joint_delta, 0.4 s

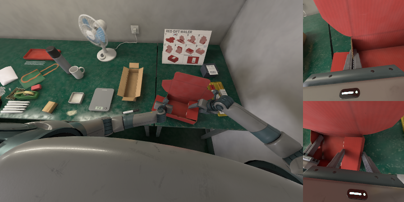R joints 21 50 -51 111 46 -63 59, 497 -256 76, 25 26 -93, -15 -94 -30, 70. L joints 20 12 -71 87 -32 -60 78, 577 -40 28, 82 -13 -56, -16 -99 0, 2. Torso joints 874. Base. Camera 115 8 830, 47 8 -88, 16 -99 0

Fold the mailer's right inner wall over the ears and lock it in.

R451440477530179438609495 L481491499460417518562498 T499
